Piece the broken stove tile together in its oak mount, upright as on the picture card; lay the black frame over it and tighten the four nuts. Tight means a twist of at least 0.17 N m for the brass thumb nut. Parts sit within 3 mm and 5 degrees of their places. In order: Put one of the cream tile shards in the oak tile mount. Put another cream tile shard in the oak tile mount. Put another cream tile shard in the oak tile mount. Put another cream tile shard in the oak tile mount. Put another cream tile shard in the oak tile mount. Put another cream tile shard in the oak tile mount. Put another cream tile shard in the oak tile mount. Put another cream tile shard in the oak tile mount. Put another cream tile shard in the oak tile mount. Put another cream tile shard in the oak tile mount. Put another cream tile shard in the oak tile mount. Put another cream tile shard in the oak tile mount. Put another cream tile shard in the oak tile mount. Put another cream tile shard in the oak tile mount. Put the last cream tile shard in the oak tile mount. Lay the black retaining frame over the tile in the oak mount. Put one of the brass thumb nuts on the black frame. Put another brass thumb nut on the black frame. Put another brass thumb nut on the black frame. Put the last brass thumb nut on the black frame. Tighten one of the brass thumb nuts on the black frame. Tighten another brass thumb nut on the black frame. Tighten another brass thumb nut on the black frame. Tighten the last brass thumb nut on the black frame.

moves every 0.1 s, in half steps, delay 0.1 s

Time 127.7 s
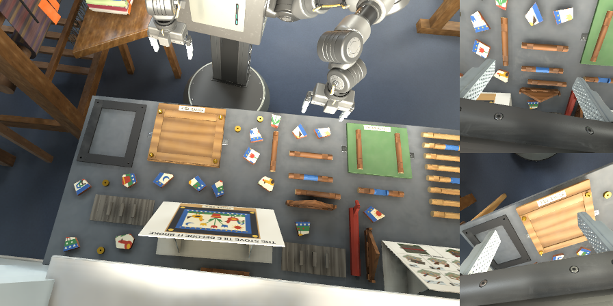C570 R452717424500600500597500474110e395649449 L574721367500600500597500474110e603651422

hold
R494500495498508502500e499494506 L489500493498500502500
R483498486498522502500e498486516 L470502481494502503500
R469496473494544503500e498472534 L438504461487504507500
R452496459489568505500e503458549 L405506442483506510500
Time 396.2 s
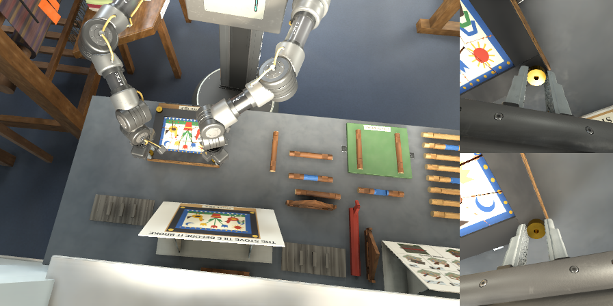C570 R422782357500600500464500407024e403683407 L485782350500600500559500419024e534689379

R502500500498628498500 L500500500500628500500
R502500500500628498500 L500500500500628500500e494488501
R502500500500628498500 L500500500500628500500e496496502
R502500500500628500500e498514504 L500500500500628500500e498504500
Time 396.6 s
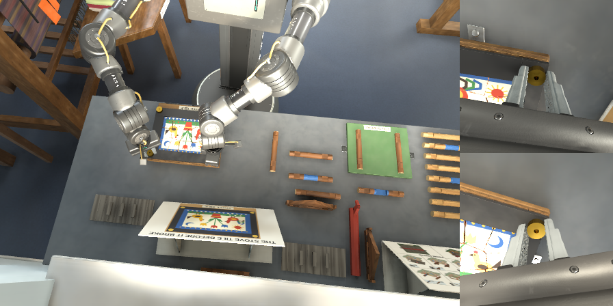C570 R422782357500600500405500469024e401689408 L485782350500600500474500403024e533684380

R502500500500630500500e500500500 L500500500498628500500e500504502
R502500500500630500500e502496498 L500500500498628500500e500502500
R502500500500628500500e502502500 L500500500500628500500e498498500
R502500500500628500500e502502498 L500500500500630500500e498498500
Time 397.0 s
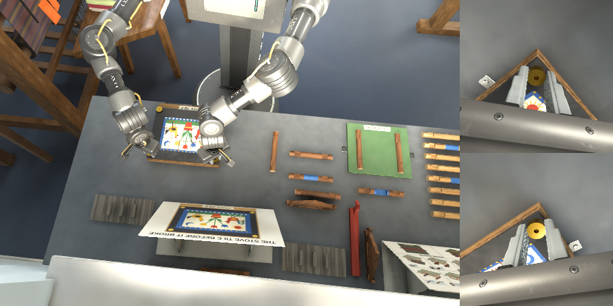C570 R422782357500600500416500554024e401690408 L485782350500600500409500458024e532684380

R502500500500628500500e498500500 L500500500500628500500e500498500
R502500500500630500500e500502502 L500500500500630500500e500498498
R502500500500630500500e500502502 L500500500500630500500e500500496
R502500500500630498500e502496498 L500500500500630500500e500502498
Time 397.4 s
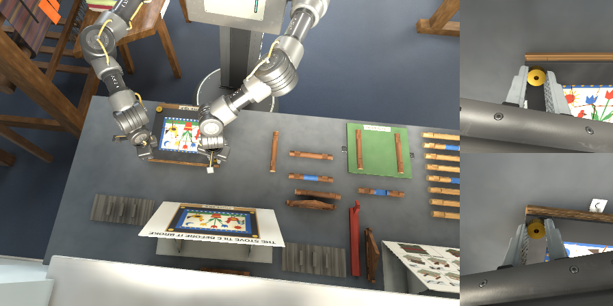C570 R422782357499600500488500599024e401690408 L485782350500600500410500543024e532684380

R502500500498630500500 L500500500500630500500e500504498
R502500500498628500500e498500502 L500500500500628500500e500502500
R502500500500628498500e502496498 L500500500500628500500e500500500
R502500500500628498500e502494500 L500500500500628500500e500500500
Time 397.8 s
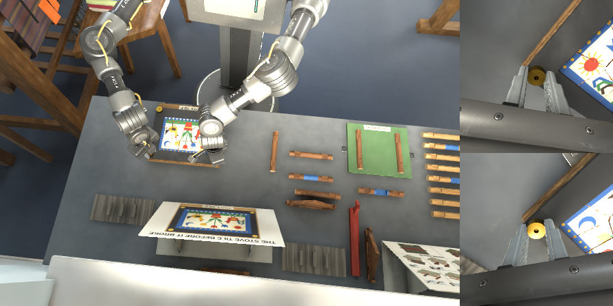C570 R422782357499600500569501572024e400691409 L485782350500600500477500597024e532684380

R502500500500630500500e502500502 L500500500500630500500e500502500
R502500500500630500500 L500500500500630500500
R502500500500630500500e497516506 L500500500500630500500
R502500500498620500500 L500500500500622500500e489476505
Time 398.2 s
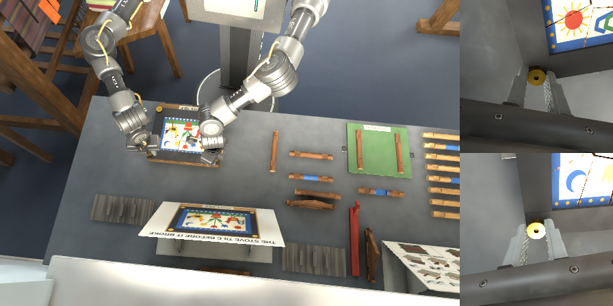C570 R422782357499600500600501493024e401691408 L485782350500600500560500580024e532684380

R502500500500578498500 L500500500500580500500
R502500500500534498500
hold
L500500500500500500500
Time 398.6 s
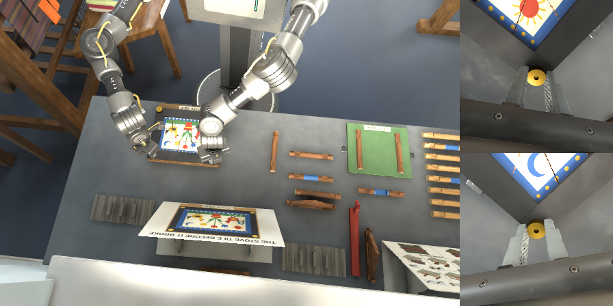C570 R422782357500600500580500440024e400694409 L485782350500600500594500534024e531680381

hold
R502500500500474500515 L500500500500474500514
R502500500500426500509 L500500500500426500509
R500500500500390500500 L500500500500390500500
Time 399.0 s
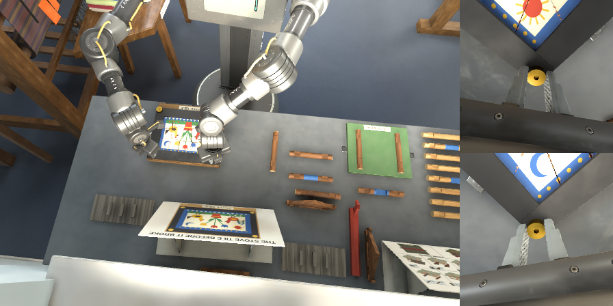C570 R422782357500600500586500449029e400694409 L485782350500600500589500545024e531681381

R498498500500374500500e502472498 L500500500500374500500
R500498500500372500500 L500500500500372500500
R500498500500372500500 L500500500500372502500
R500500500500372500500e509468493 L500500500500372502500
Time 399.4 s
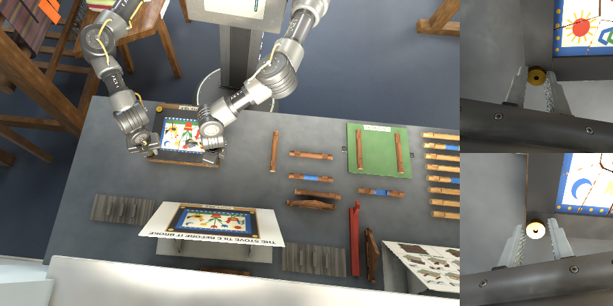C570 R423782357500600500595500531033e401689408 L485782350500600500526500597031e533686380

R500500500500372500500 L502500500500372500500
R500498500500374500500 L502500502500372500500e504518498
R500498500500374500500 L502500502500372500500e502506498
R500498500500372500500e502492500 L500500500500372500500e496498500
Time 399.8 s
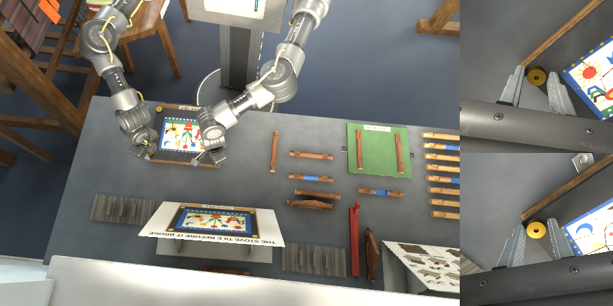C570 R422782357500600500537500593033e403683407 L486782350500600500442500581033e535691379

R500500500500370500500 L500500500500372500500e496498500
R498502500500372500500e496504502 L500500500500372500500e498500500
R498498500500372500500e498502502 L500498500500372500500e498502500
R500500502500372500500e496506502 L500500500500372500500e498500502
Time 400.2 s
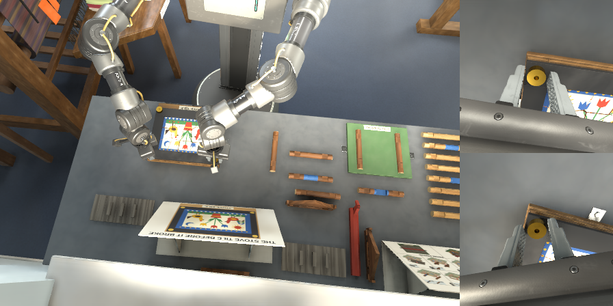C570 R422782356500600500452500588033e404681407 L486782350500600500400500507033e535691379

R500500500500374500500e500498500 L500500502500374500500e500500502
R502500500500372500500e500498500 L500500502500372500500e500500502
R500498500500372500500e498500502 L500498500500372500500e498500502
R500500500500372500500e498504500 L500500500500370500500e498498502
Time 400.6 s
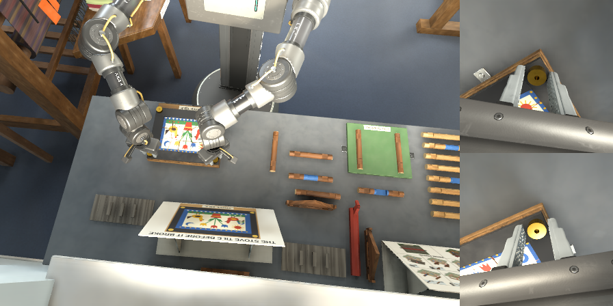C570 R422782357500600500402500519033e404682407 L485782350500600500431500428033e534691379

R500500500500372500500 L500500500500370502500e504500498
R500500500500372500500e500496500 L500500500500372502500e504498498
R500498500500372500500e496502502 L502500500502374500500e500502502
R500500502500372500500e494506501 L502500500502372500500e498500500
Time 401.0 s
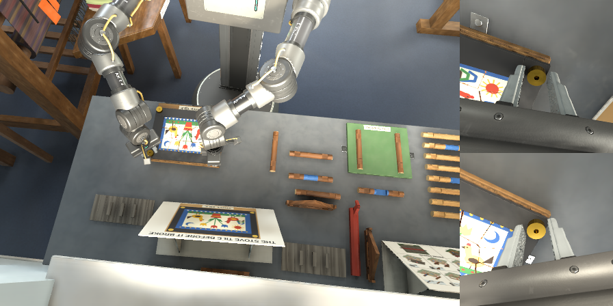C570 R422782357500600500423500437033e404681407 L486783350500600500512500401033e535691379

R500498500500372500500e498500502 L500498500500370500500e500500500
R500500500500372500500e500498500 L500498500500370500500e502500500
R502500500500370500500 L500500502500372500500
R500500500500424500485 L500500500500424500485
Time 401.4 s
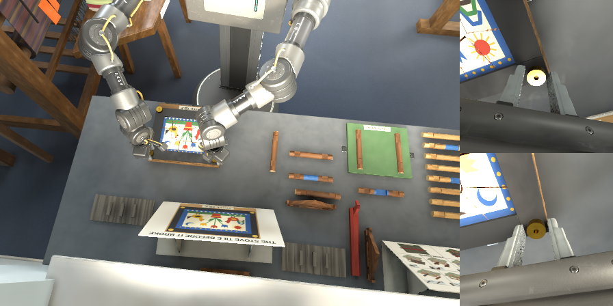C570 R422782357500600500499500400033e403682407 L486782350500600500584500446033e535691379

R500500500500518500500 L500500500500518500500
R500500500500594500500 L500500500500594500500
R500500502500624500500 L500500500500626500500e494468499
R500500500500630500500 L500500500500630500500
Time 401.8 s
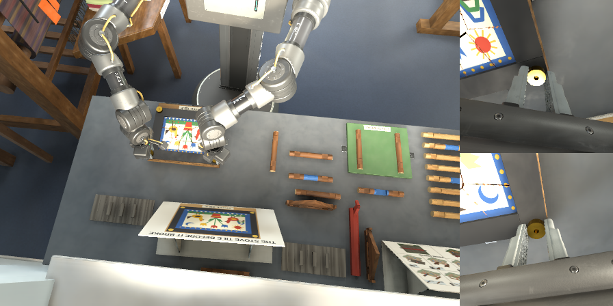C570 R422782357500600500483500402024e403682407 L485782350500600500574500433024e534692379

R500500500500630500500 L500500500500630500492
R500500500498630500492 L500500500500630500500
R500500500498628500500 L500500500498628500500
R500500500500628500500e496516504 L500500500498628500500e496490502
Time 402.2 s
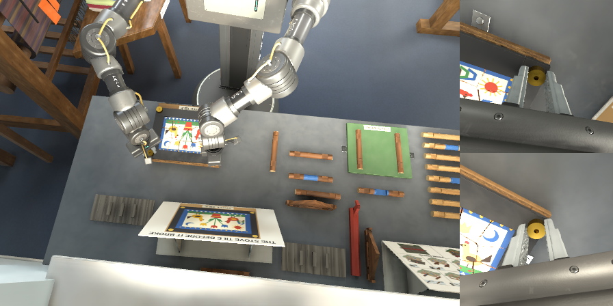C570 R422782357500600500413500451024e401688408 L485782350500600500494500400024e533686380

R502500500500628500500e500508502 L500500500500628500500e498502500
R502500500500628500500e500504502 L500500500500628500500e500504500
R502500500500628500500e502498500 L500500502500628500500e500500500
R502500500500630500500e500502502 L500500502500630500500e498500500
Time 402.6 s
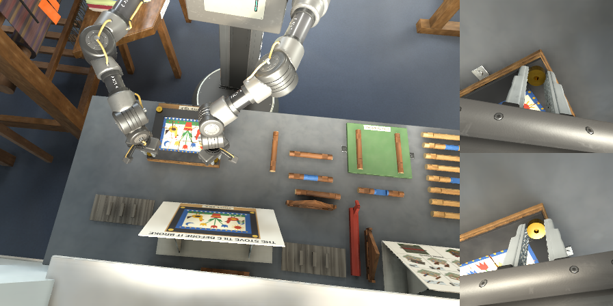C570 R422782357500600500407500537024e400691408 L485782350500600500419500441024e532684380

R502500500500628500500e500500502 L500500502500628500500e498500500
R502500500500628500500e502498500 L500500502500628500500e500502500
R502500500498628500500e500496500 L500500502500628500500e502500502
R502500500498630500500e498500502 L500500502500630500500e500498500
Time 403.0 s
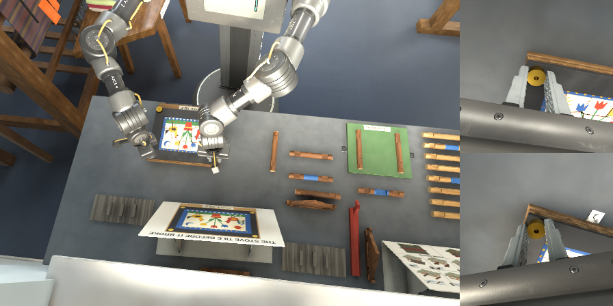C570 R422782357500600500469500595024e401690408 L485783350500600500403500525024e532684380

R502500500500628500500e500502502 L500500502500628500500e498500500
R502500500500630498500e500504500 L500500502500630500500e500498500
R502500500500628498500e498504502 L500500502500630500500e500502500
R502500500500628500500e502496500 L500500502500628500500e500502500
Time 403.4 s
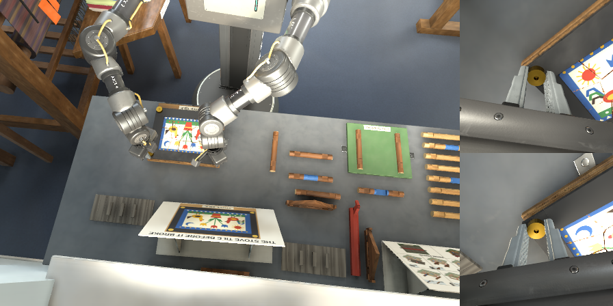C570 R422783357500600500554500584024e401690408 L485783350500600500458500591024e532684380

R502500500500628500500e502498498 L500500500500628500500e500502500
R502500500498628500500e498500500 L500500500500628500500e498496500
R502500500498628500500e496502504 L500500500500628500500
R502500500500628500500e500508502 L500500500500628500500
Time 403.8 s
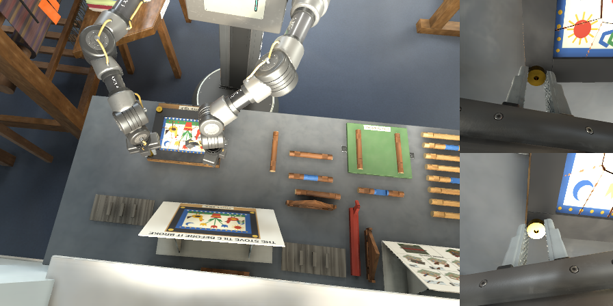C570 R422783357500600500599501512024e401690408 L485783350500600500543500590024e532684380

R502500500500630498500 L500500500500630500500e489476505
R502500500500602498500 L502500500500602500500
R502500500500554498500 L502500500500554500500
R500500500500518500500
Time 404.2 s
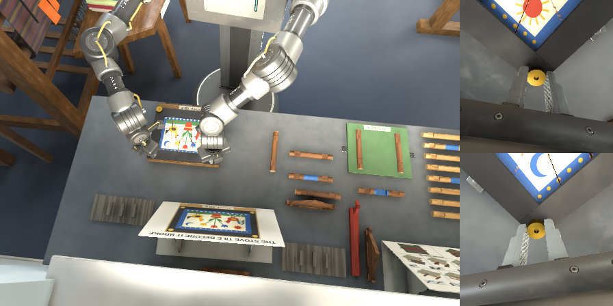C570 R422783357500600500580500440024e400693409 L485783350500600500594500535024e530680381

hold
hold
R500500500500450500514e502484498 L500500500500452500514
R500500500500402500509 L500500500500402500509
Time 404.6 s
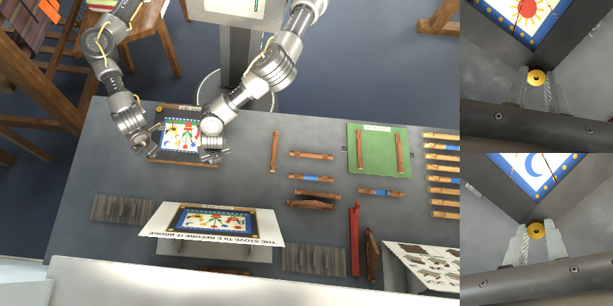C570 R422783357500600500579500439024e400694409 L485783350500600500594500534024e530679381

R502500498500374500500 L500500500500374500500
R500500498500372500500 L500500500500372500500
R500498500500372500500e507470495 L500500500500374500500
R498498502500372500500 L500500502500372500500
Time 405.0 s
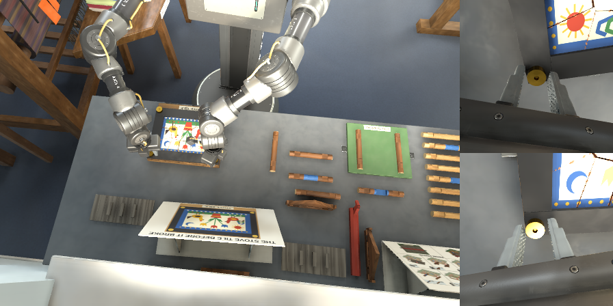C570 R423783356500600500598500518033e401689408 L485783350500600500538500593033e532684380

R500498500500372500500 L500500502500372500500
R500500500500370500500 L500500500500372500500
R500500500500372500500 L502500500500374500500e504520498
R500498500500372500500e502486498 L502500500500374500500e502508498
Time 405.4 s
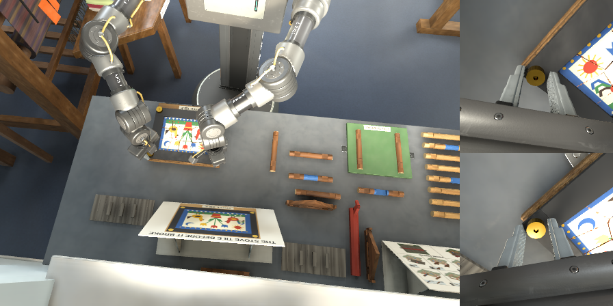C570 R422783357500600500548500588033e403684407 L485783350500600500453500588033e534690379

R500500502500372500500e498498502 L500500500500372500500e496500500
R500500502500372500500e496500500 L500500500500372500500
R500500500500372500500e498498500 L498498500500372500500e498498502
R500500498500372500500e500500500 L500500500500374500500e498494502
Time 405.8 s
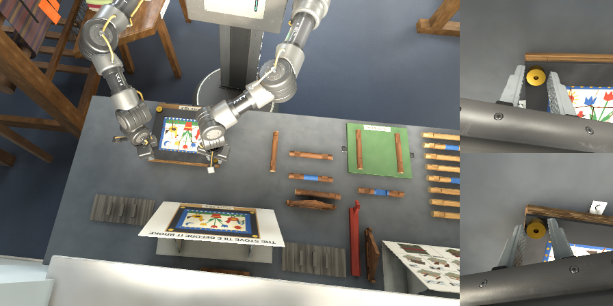C570 R422783357500600500463500593033e403682407 L485783350500600500402500520033e534692379

R500500500500372500500e498502502 L500500500500374500500e496494502
R500498500500372500500e498498500 L500500500500372500500e500504502
R500500500500372500500e498498502 L500500502500372500500e500504502
R500500500500370500500e498500502 L502500500500372500500e504500502
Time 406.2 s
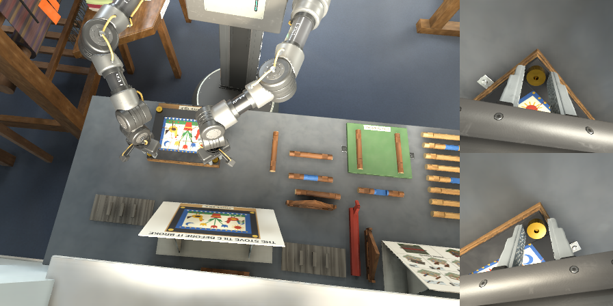C570 R422783357500600500405500531033e403682407 L485783350500600500422500438033e534691379

R500500500500370500500e498500502 L502498500500372500500e502496502
R500500500500372500500e500502502 L500498500500372500500e498500502
R500498500500372500500e500498500 L500498500500372500500e500502502
R500500500500372500500e498500500 L500502500500372502500e502498498
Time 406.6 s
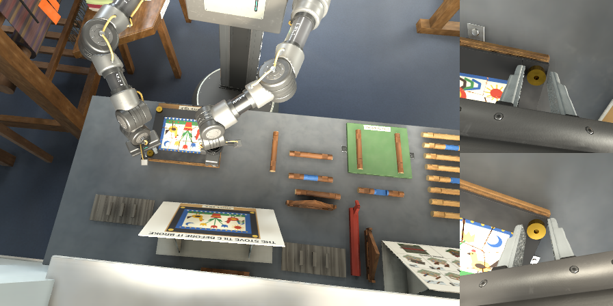C570 R422783357500600500416500446033e403682407 L485782350500600500498500400033e534691379

R502498500500372500500e498500500 L500500500500372502500
R500500500500372500500 L500500500500372500500e498500502
R500500500500372500500 L502500502502372500500e500504500
R500500500500388500485 L500498500500390500485e500498502
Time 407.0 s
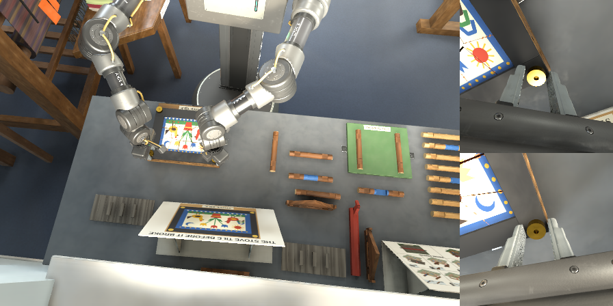C570 R422783357500600500488500401033e404682407 L485783350500600500576500435033e534692379

R502498502500468500500 L500498500500470500500
R502500500500560500500 L500500500500562500500
R500500500500616500500 L500500500500614500500
R500500500500628500500 L500500500500626500500e496470502
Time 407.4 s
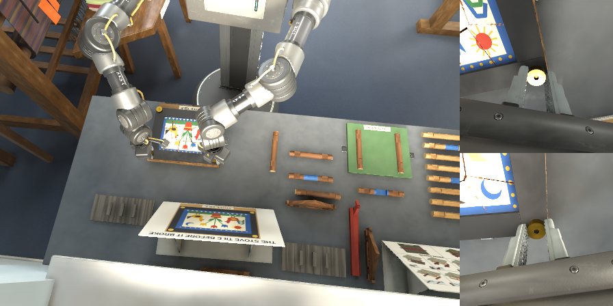C570 R422783357500600500494500400024e405680407 L485783350500600500578500438024e534691380

R500500500500630500492 L500500500500630500500
R500500500498630500500 L500500500500630500490
R500500500498630500500 L500500500500630500500e494484501
R500500500498628500500 L500500500500628500500e496494502
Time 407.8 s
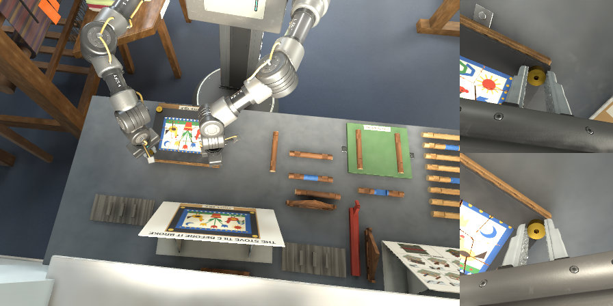C570 R422783357500600500418500442024e402686408 L485783350500600500501500400024e533685380

R500500500500628498500 L500500500498628500500e500500498
R502500500500628498500e496516504 L500500500498628500500e500500500
R502500500500630498500e500504500 L500500500498630500500e502500500
R502500500500630500500e500498502 L500500500500630500500e498502500
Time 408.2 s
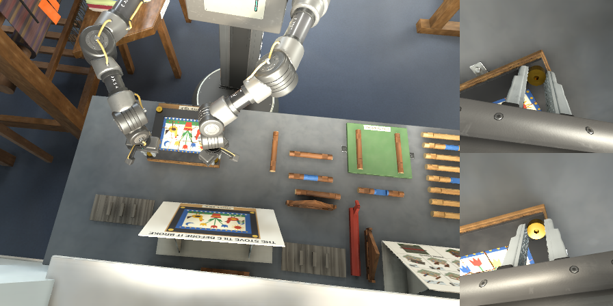C570 R422783357500600500403500526024e400691408 L485783350500600500424500435024e532684380

R502500500500628500500e500502500 L500500500500630500500e498500498
R502500500500628500500e500500500 L500500500500628500500e498500500
R502500500500630500500e500500502 L500500500500628500500e498500500
R502500500500628500500e500502502 L500500500500628500500e500504500
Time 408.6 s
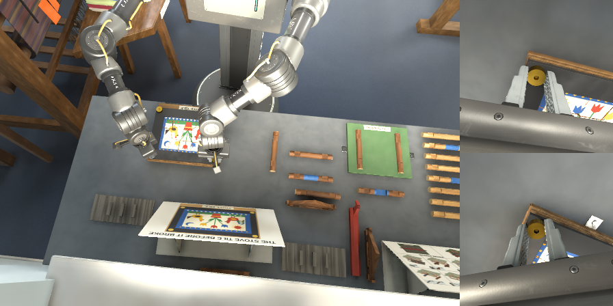C570 R422783357500600500459500591024e400691408 L485783350500600500402500518024e532684380

R502500500500628500500e500500502 L500500500500628500500e500504500
R502500500500628500500e500498502 L500500500500630500500e498502500
R502500500500628500500e500502502 L500500500500630500500e498500500
R502500498498628500500e500500500 L500500500500628500500e500496502
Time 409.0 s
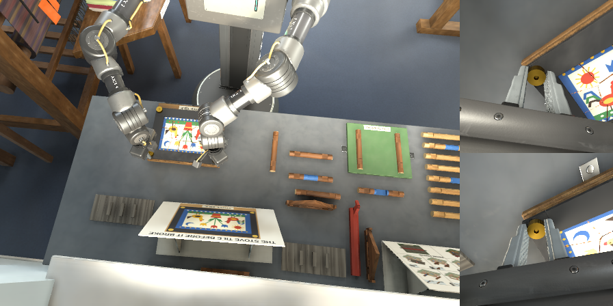C570 R422783357500600500544500590024e401691408 L485783350500600500451500587024e532685380

R502500498498628500500e500498500 L500500500500628500500e498492500
R502500498498630500500e500500500 L500500500500630500500e500498500
R502500498498630498500e500496498 L500500500500630500500e504500498
R502500498498630498500 L500500500500628500500
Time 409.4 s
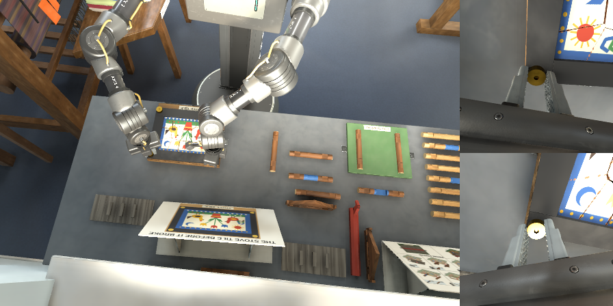C570 R422783357500600500597500523024e401691408 L485783350500600500536500593024e532684380

R502500498498630500500 L500500500500630500500
R500500498500620500500 L500500500500620500500
R500500498500580498500 L500500500500580500500
L500500500500534500500
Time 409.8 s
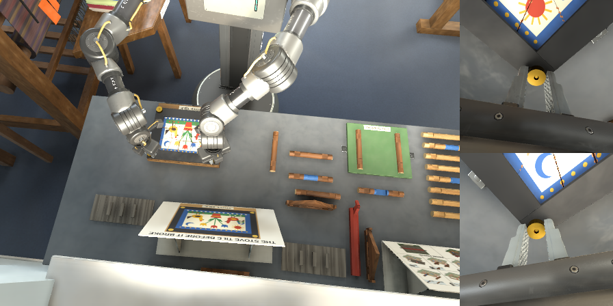C570 R422783357500600500582500443024e400694409 L485783350500600500593500536024e531680381

R500500498498508500500
hold
hold
hold
R500500498500452500514e502484500 L500500500500452500514
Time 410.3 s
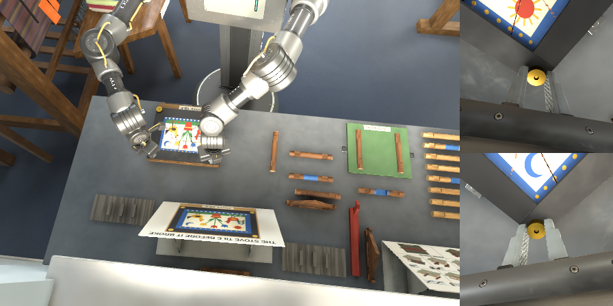C570 R422783357500600500577500437024e400695409 L485783350500600500596500529024e530679381

R500500500500404500509 L500500500500406500509
R500500500500378500500 L500500500500378500500
R500500500500376500500 L500500500500374500500
R500500500500376500500e506472497 L500500502500376500500
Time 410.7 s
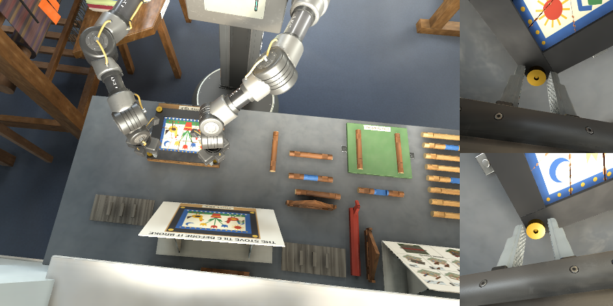C570 R422783357500600500598500482033e400691409 L485783350500600500570500572033e532683380

R500498500500376500500 L500500502500376500500
R500498500500376500500 L502500500500376500500
R500500500500378500500 L502500498500376500500
R500500500500378500500e511468493 L500502500500376500500
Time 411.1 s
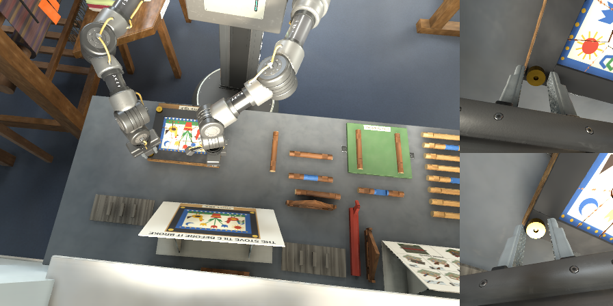C570 R423783357500600500578500562033e402686408 L485783350500600500491500600033e534689380

R500500502500378500500e506478497 L500500500500376500500e502512500
R500498500500378500500 L500500502500378500500e500500500
R500500502500378500500e500496500 L500498500500378500500e498494500
R500498500498376500500e498502502 L500500502500376500500e500502498
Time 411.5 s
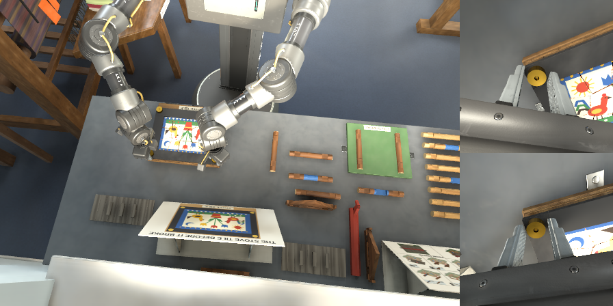C570 R423783357500600500506500600033e404682407 L485783350500600500420500559033e534692379

R500500500498376500500e494504501 L500500500500376500500e498500498
R498500500500376500500e498502500 L500500500500374500500e500502500
R500500500500378500500e500500500 L500498500500374500500e498500500
R500500500500378500500e500502500 L502500500500376500500e500498500
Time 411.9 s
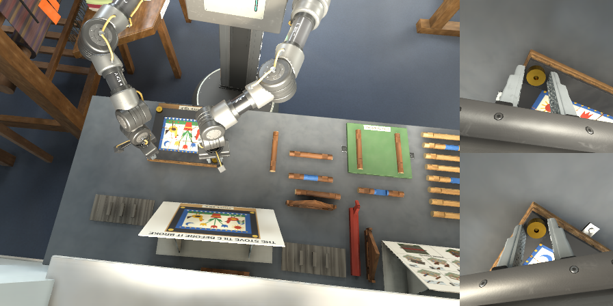C570 R422783357500600500429500570033e403682407 L485783350500600500402500478033e534692379

R500498500500376500500e500500500 L500500500500376500500e500496502
R500500500500376500500e500498500 L500500500500376500500e500500502
R500500500500376500500e500498500 L500500502500376500500e498504500
R500500500500378500500e498500500 L502500500500376500500e500502500
